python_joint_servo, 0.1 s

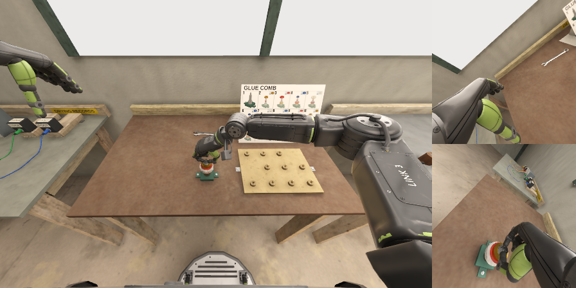R joints 89 24 -101 95 94 -42 -11, 459 42 88, 1 0 -100, 19 98 0, 5, tips 18 33 106, 18 61 109, 6 45 63, -10 41 57, -22 41 52. L joints 106 75 -63 103 86 -97 27, 434 392 381, 0 0 -100, -100 0 0, 96, tips 15 12 123, 21 -106 124, 4 -106 125, -13 -107 122, -28 -104 102. Torso joints 455. Base. Head 0 46. Camera 104 3 563, 69 0 -72, 0 -100 0
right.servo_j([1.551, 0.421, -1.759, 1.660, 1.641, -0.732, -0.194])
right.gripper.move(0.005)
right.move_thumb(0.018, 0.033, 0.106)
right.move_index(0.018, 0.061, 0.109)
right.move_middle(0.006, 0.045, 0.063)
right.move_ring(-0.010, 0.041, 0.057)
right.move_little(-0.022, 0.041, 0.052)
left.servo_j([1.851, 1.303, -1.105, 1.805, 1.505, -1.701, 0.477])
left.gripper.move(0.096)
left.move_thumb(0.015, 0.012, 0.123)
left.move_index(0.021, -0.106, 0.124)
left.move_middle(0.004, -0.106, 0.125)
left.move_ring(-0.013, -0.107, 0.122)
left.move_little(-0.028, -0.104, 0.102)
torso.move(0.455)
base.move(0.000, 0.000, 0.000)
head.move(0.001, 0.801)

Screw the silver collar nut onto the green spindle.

right.servo_j([1.567, 0.437, -1.779, 1.778, 1.287, -0.738, 0.369])
right.gripper.move(0.000)
right.move_thumb(0.018, 0.038, 0.104)
right.move_index(0.020, 0.052, 0.104)
right.move_ring(-0.011, 0.042, 0.056)
right.move_little(-0.022, 0.042, 0.051)
left.servo_j([1.864, 1.304, -1.118, 1.805, 1.507, -1.700, 0.478])
torso.move(0.454)
